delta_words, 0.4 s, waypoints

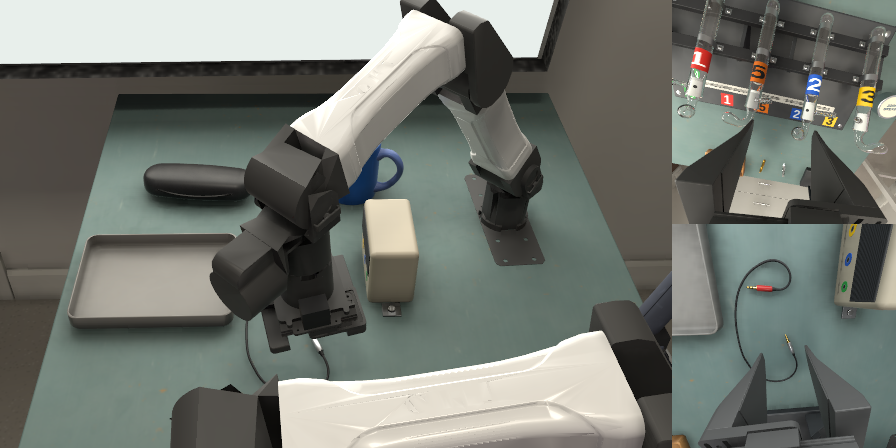R -18 692 639, 7 99 13, 97 -10 24, 52. L -11 629 245, -2 100 4, 5 4 -100, 75. Camera 1516, 2 66 75, 100 -3 0

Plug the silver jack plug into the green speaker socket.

R down 5 near 8 ccw 8 tipright 1 close 3
